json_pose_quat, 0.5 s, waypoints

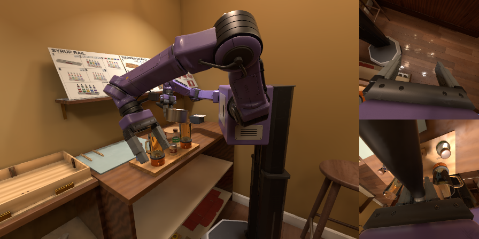R 435 -126 227, -2 29 -96, -64 -74 -22, 29. L 372 403 235, -51 22 -83, 40 92 0, 88. Base. Camera 241 820 428, 13 -96 -23, -99 -12 -4
{"right": {"position": [0.435, -0.126, 0.227], "rotation": [0.137, -0.931, 0.334, 0.059], "gripper": 0.029}, "left": {"position": [0.372, 0.403, 0.235], "rotation": [0.283, -0.197, -0.937, -0.058], "gripper": 0.088}, "base": [0.000, 0.000, 0.000]}

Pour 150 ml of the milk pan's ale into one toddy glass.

{"right": {"position": [0.437, -0.123, 0.235], "rotation": [0.252, -0.914, 0.317, 0.025], "gripper": 0.000}, "left": {"position": [0.371, 0.403, 0.235]}}
